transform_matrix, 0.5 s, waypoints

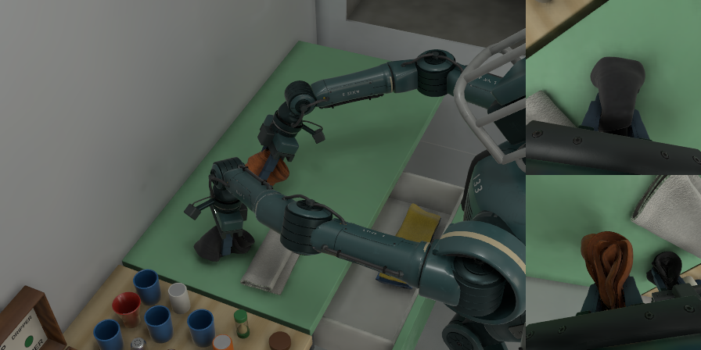R 654 -9 875, 32 38 -87, -77 63 -1, 24. L 645 174 800, 10 14 -98, 77 -63 -1, 29. Base. Camera -207 1096 2174, 45 -58 -68, -83 -55 -8
right matrix: -0.549 -0.773 0.318 0.654 -0.674 0.635 0.378 -0.009 -0.494 -0.007 -0.869 0.875; gripper: 0.024
left matrix: 0.624 0.775 0.104 0.645 0.762 -0.632 0.140 0.174 0.174 -0.008 -0.985 0.800; gripper: 0.029
base: 0.000 0.000 0.000

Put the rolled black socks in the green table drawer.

right gripper: 0.022
left matrix: 0.623 0.775 0.104 0.644 0.762 -0.632 0.140 0.174 0.174 -0.008 -0.985 0.809; gripper: 0.025
